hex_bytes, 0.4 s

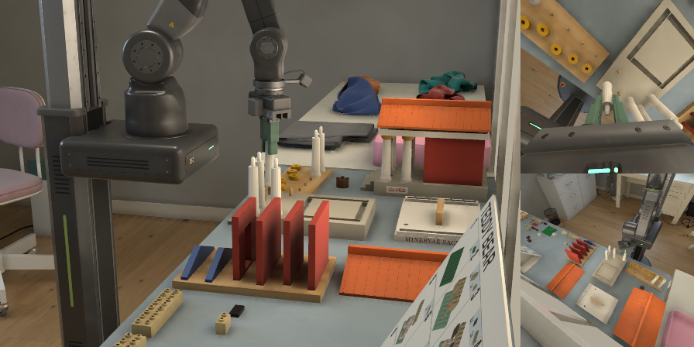R 16 379 1588, 0 100 0, 47 0 -88, 18. Base. Camera 521, 0 27 96, 100 1 0

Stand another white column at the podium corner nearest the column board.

80080287B800800800FF2800800800
